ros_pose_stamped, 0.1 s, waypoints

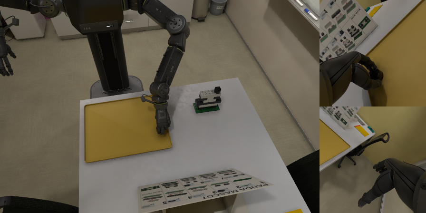R 409 -353 1057, 0 0 -100, 100 0 0, 81, tips 13 -10 103, 18 89 104, 3 90 105, -11 90 102, -24 88 86. L 658 215 772, 0 0 -100, -100 4 0, 28, tips 13 -17 105, 20 -58 106, 6 -57 106, -8 -34 55, -18 -33 50. Base. Camera 1183 98 1709, -57 12 -81, 20 98 1
right_pose: {position: {x: 0.4086, y: -0.3525, z: 1.0573}, orientation: {x: -0.707, y: -0.707, z: 0.000, w: 0.001}}
right_gripper: {position: 0.0806}
right_thumb: {thumb_x: 0.0126, thumb_y: -0.0104, thumb_z: 0.1033}
right_index: {index_x: 0.0177, index_y: 0.0890, index_z: 0.1043}
right_middle: {middle_x: 0.0033, middle_y: 0.0896, middle_z: 0.1053}
right_ring: {ring_x: -0.0105, ring_y: 0.0899, ring_z: 0.1022}
right_little: {little_x: -0.0237, little_y: 0.0879, little_z: 0.0857}
left_pose: {position: {x: 0.6584, y: 0.2153, z: 0.7722}, orientation: {x: -0.693, y: 0.721, z: 0.001, w: 0.000}}
left_gripper: {position: 0.0283}
left_thumb: {thumb_x: 0.0126, thumb_y: -0.0168, thumb_z: 0.1046}
left_index: {index_x: 0.0200, index_y: -0.0580, index_z: 0.1057}
left_middle: {middle_x: 0.0056, middle_y: -0.0574, middle_z: 0.1058}
left_ring: {ring_x: -0.0083, ring_y: -0.0341, ring_z: 0.0552}
left_little: {little_x: -0.0179, little_y: -0.0332, little_z: 0.0498}
base: {forward: 0.0000, left: 0.0000, turn_left: 0.000}

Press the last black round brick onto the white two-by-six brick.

right_pose: {position: {x: 0.4087, y: -0.3521, z: 1.0572}, orientation: {x: -0.707, y: -0.707, z: 0.000, w: 0.001}}
right_thumb: {thumb_x: 0.0125, thumb_y: -0.0103, thumb_z: 0.1033}
right_index: {index_x: 0.0178, index_y: 0.0890, index_z: 0.1043}
right_ring: {ring_x: -0.0106, ring_y: 0.0899, ring_z: 0.1022}
left_pose: {position: {x: 0.6591, y: 0.2143, z: 0.7727}, orientation: {x: -0.689, y: 0.725, z: -0.004, w: -0.002}}
left_gripper: {position: 0.0104}
left_thumb: {thumb_x: 0.0141, thumb_y: -0.0360, thumb_z: 0.1001}
left_index: {index_x: 0.0190, index_y: -0.0489, index_z: 0.1032}
left_middle: {middle_x: 0.0047, middle_y: -0.0502, middle_z: 0.1029}
left_ring: {ring_x: -0.0083, ring_y: -0.0341, ring_z: 0.0522}
left_little: {little_x: -0.0179, little_y: -0.0331, little_z: 0.0484}
base: {forward: -0.0002, left: -0.0003, turn_left: -0.001}
